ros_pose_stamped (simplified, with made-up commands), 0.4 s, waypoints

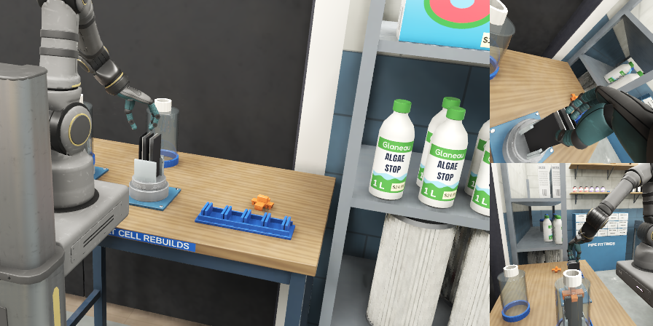R 413 -22 204, 3 -7 -100, 44 -89 8, 30, tips 13 21 105, 18 63 105, 4 63 106. Base. Camera -861 -577 657, 91 19 -37, 24 -97 8
pose: {position: {x: 0.4134, y: -0.0217, z: 0.2039}, orientation: {x: 0.973, y: 0.227, z: 0.007, w: 0.037}}
gripper: {position: 0.0298}
thumb: {thumb_x: 0.0126, thumb_y: 0.0207, thumb_z: 0.1046}
index: {index_x: 0.0182, index_y: 0.0633, index_z: 0.1055}
middle: {middle_x: 0.0041, middle_y: 0.0629, middle_z: 0.1060}
base: {forward: 0.0000, left: 0.0000, turn_left: 0.000}

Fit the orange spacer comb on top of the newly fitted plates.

pose: {position: {x: 0.4365, y: -0.1414, z: 0.2113}, orientation: {x: 0.932, y: 0.361, z: 0.005, w: 0.028}}
gripper: {position: 0.0260}
thumb: {thumb_x: 0.0127, thumb_y: 0.0202, thumb_z: 0.1046}
index: {index_x: 0.0177, index_y: 0.0590, index_z: 0.1054}
middle: {middle_x: 0.0031, middle_y: 0.0592, middle_z: 0.1050}
base: {forward: -0.0001, left: 0.0000, turn_left: 0.000}
